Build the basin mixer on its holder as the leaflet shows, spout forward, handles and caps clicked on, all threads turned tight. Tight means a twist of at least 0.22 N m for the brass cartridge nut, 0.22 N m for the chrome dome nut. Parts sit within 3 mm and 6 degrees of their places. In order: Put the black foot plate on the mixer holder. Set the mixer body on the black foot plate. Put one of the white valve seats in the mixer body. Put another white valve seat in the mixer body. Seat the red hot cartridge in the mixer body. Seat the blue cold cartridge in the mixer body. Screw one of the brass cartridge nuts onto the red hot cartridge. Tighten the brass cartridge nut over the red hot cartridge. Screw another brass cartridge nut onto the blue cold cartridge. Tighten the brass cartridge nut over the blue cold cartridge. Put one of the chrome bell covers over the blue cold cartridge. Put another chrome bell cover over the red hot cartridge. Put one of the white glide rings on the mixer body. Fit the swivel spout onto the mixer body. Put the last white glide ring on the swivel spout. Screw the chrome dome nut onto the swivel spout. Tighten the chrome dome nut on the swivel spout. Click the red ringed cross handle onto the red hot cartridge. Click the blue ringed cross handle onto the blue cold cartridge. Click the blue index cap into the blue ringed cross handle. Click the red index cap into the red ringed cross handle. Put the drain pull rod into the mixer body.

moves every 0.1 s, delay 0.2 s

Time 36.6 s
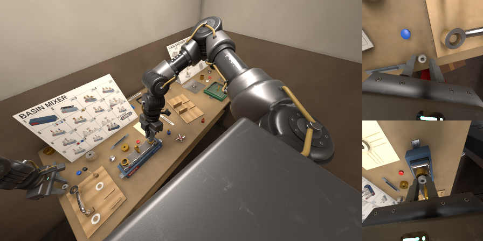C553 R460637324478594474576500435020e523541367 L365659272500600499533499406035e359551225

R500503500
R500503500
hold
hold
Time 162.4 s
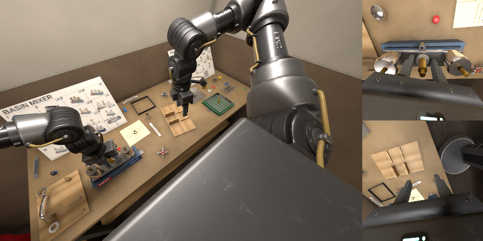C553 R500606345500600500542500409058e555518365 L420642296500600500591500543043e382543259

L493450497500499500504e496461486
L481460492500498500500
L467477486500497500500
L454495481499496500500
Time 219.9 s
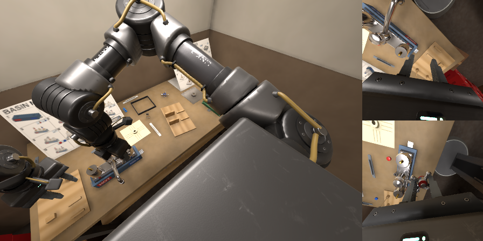C553 R443617292500600500593500464030e479523336 L404618266500600500462500408043e371512229

hold
hold
B501500502
B510500511
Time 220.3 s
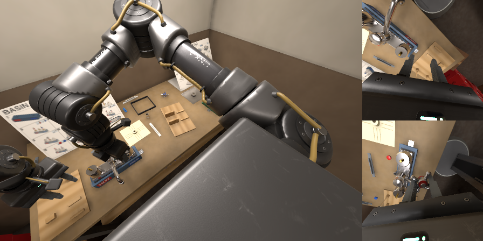C553 R442617291500600500594500465030e478523335 L404618266500600500462500408043e370512229

B525501528
R497501501 B538501544
L494503502 B543502549
B541502547
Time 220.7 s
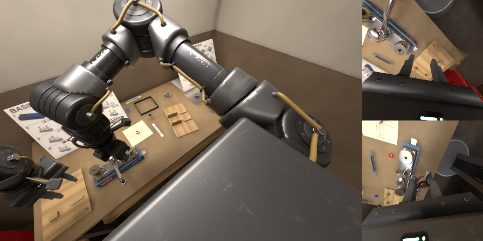C552 R442617292499600500594501465030e476524336 L403617266499600500462500408043e368512230

B530501533
B513500513
R508497497 L507497497
hold
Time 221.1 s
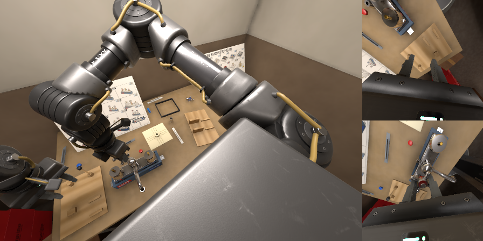C553 R443618291501600500593499464030e480523333 L405618265501600499462500408043e373512227

R504498498
hold
hold
hold
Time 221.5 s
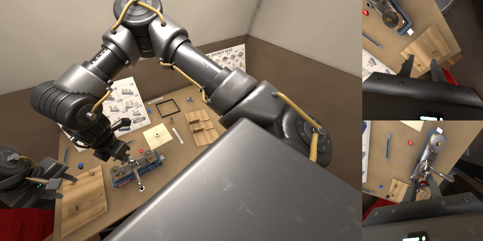C552 R442617292499600500594501465030e476524336 L403617266500600500462500408043e368512229

hold
hold
hold
hold
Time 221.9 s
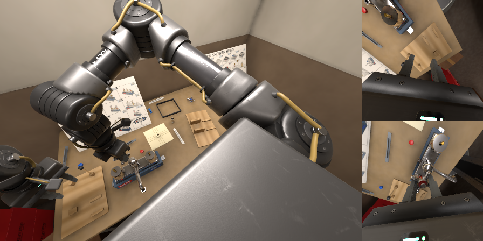C553 R443618291500600500593500464030e478524335 L404618265500600500462500408043e371512228

L495493497500499500500
R500499500 L492484491500498500500
R499494498 L482478479500495500500e489492462
R496490495500499500500 L472477468500493500500e482499446
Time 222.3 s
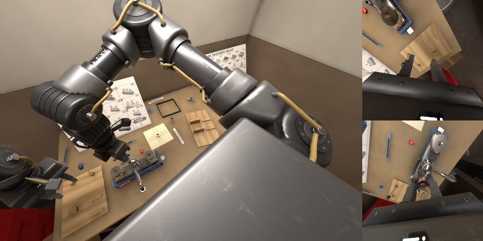C553 R443618291500600500593500465030e478524335 L404617265500600500462500407043e371512227

R485492489500496500500 L465478463500492500500
R475497483500494500500 L466481465500492500500
R473503482500494500500 L476492475500494500500
R478507486500495500500 L487502486499496500500
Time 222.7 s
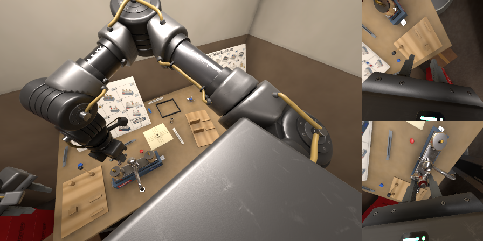C553 R440615290500600500594500467030e476522333 L393608254500600500470500405043e364510208

R488511493 L495505495
R495513498500498501500
R499510500
hold
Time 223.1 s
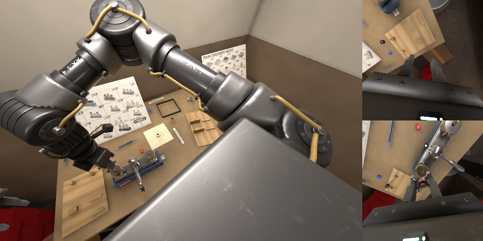C553 R431617284501600500596499473030e470524326 L387607247501600500476500403043e363511198

hold
hold
hold
hold
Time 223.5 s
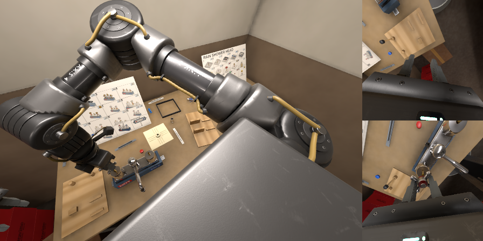C553 R431620284500600500597500474030e469526325 L387607247500600500476500403043e362511197

hold
R501499501 L501500501
hold
hold
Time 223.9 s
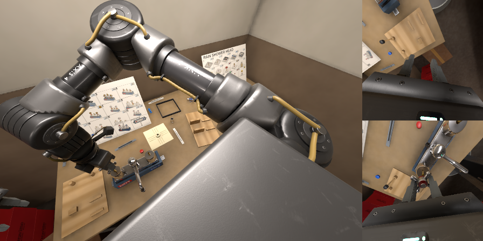C553 R431620284500600500597500474030e469526325 L387607247500600500476500403043e363511197

hold
R500507499499500497500
R500515498498500494500
R500519499
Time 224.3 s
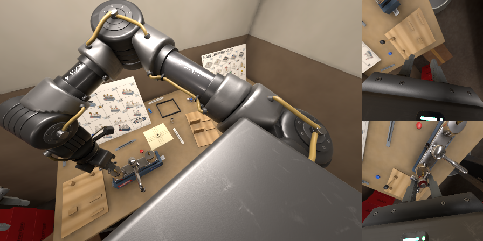C553 R431620284500600500597500474030e470526325 L387607247500600500476500403043e362511198

R500518500
R500513500
R501509500
R501505500
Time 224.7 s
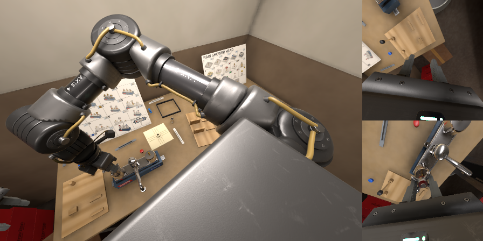C553 R431627284505600498596494474030e468532324 L387607247500600500476500403043e363511198

R501507500
R501507500500500499500
hold
hold
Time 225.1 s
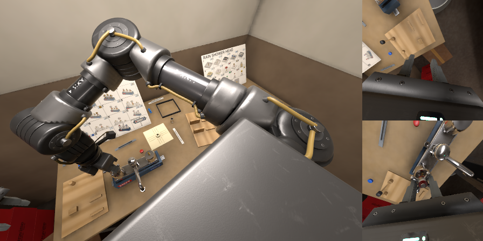C553 R431628284505600499596495474030e467533324 L387607248500600500476500403043e362511198

R501503500
R501497500
R501488500e503488500
R501479500
R501478499
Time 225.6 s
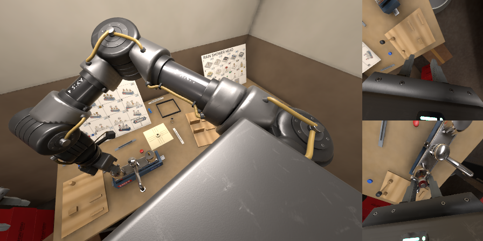C553 R431628284506600498596494474030e467533324 L387607247500600500476500403043e363511198

R501483499
hold
R500497500
hold
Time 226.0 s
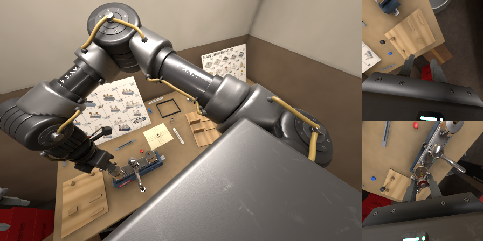C553 R431620284506600498596494474030e468527324 L387607248500600500476500403043e362511198

hold
hold
hold
hold
